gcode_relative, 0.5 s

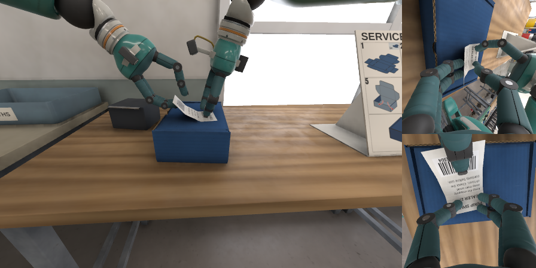R 560 -24 93, 10 29 -95, 99 -8 8, 27, tips 0 -20 144, 12 24 147, -12 22 145. L 555 48 124, 4 -70 -71, 6 -71 71, 18, tips 0 18 145, 12 -17 147, -12 -17 146. Base. Head -1 26. Camera 192 -2 201, 90 -1 -44, -2 -100 0

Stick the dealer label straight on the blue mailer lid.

T1 G91 G1 X0.0 Y0.0 Z0.0 A0.0 B0.0 C0.0 S31.9
T2 G91 G1 X-0.8 Y0.9 Z-0.6 A0.0 B-0.2 C-0.2 S11.6
T2 M100 (thumb) 0.0 -1.6 0.0
T2 M100 (index) 0.0 3.3 0.0
T2 M100 (middle) 0.0 2.7 0.1
